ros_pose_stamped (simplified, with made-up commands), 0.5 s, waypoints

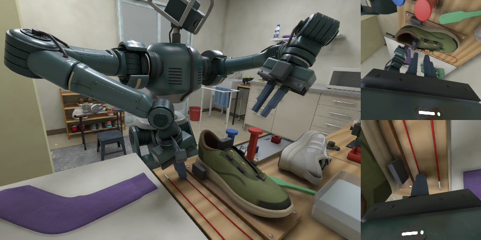R 374 -186 814, 2 34 -94, -4 -94 -34, 0. L 494 -37 1026, -23 -39 -89, 97 0 -25, 16. Base. Camera 722 -453 1129, -77 55 -31, 57 82 5
right_pose: {position: {x: 0.3742, y: -0.1863, z: 0.8145}, orientation: {x: -0.985, y: 0.019, z: -0.008, w: 0.172}}
right_gripper: {position: 0.0000}
left_pose: {position: {x: 0.4944, y: -0.0372, z: 1.0265}, orientation: {x: 0.670, y: 0.705, z: -0.225, w: 0.051}}
left_gripper: {position: 0.0156}
base: {forward: 0.0000, left: 0.0000, turn_left: 0.000}

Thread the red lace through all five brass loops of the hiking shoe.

right_pose: {position: {x: 0.3742, y: -0.1863, z: 0.8105}, orientation: {x: -0.985, y: 0.019, z: -0.009, w: 0.173}}
left_pose: {position: {x: 0.4946, y: -0.0372, z: 1.0254}, orientation: {x: 0.670, y: 0.705, z: -0.225, w: 0.051}}
base: {forward: -0.0005, left: -0.0001, turn_left: 0.000}
